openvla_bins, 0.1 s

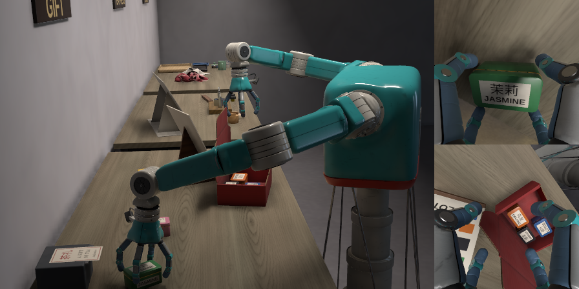R 90 -115 2044, 8 98 17, 2 17 -99, 81, tips 0 -48 123, 47 0 123, 0 47 123, -47 0 123. L -174 297 1355, -8 98 17, 17 -15 97, 93, tips 0 53 123, 53 0 123, 0 -53 123, -53 0 123. Base. Camera 665, -3 -97 -26

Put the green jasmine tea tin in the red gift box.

128 128 128 128 128 128 164 128 128 128 128 128 128 128 128 128 128 128 128 128 128 128 128 128 128 190 128 128 128 128 128 128 128 128 128 128 128 128 128 128 128
